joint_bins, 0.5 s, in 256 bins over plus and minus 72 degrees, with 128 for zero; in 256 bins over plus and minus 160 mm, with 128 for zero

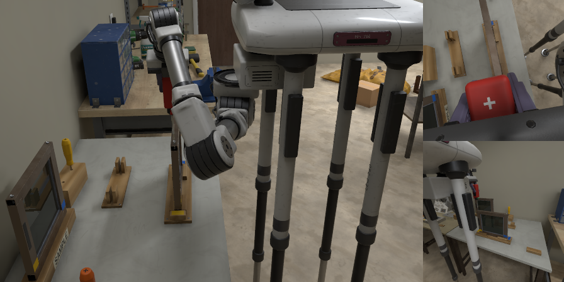R joints -78 92 31 133 33 104 13, 430 1 449, 0 -42 -91, -100 0 0, 42. Torso joints 671. Base. Camera 364 1150 852, -4 -89 -45, -100 5 -1

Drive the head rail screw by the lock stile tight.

128 126 130 130 130 128 128 74 128 128 128 128
